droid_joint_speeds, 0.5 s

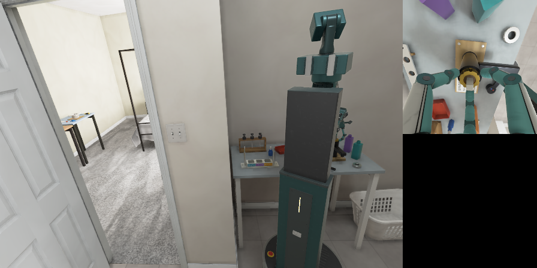R joints 2 26 80 10 -68 165, 593 -4 173, 0 0 -100, -98 -20 0, 48, tips 0 -32 152, 28 16 152, -28 16 153. Torso joints 820. Base. Camera -1124 -257 911, 66 65 -38, 66 -74 -11

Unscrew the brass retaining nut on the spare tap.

[0.00, 0.00, -0.02, 0.00, 0.02, 0.00, 0.84, 0.000, 0.009, -0.001, -0.010, -0.006, -0.003, 0.010, -0.006, -0.003, 0.000, 0.000, 0.000, 0.000]
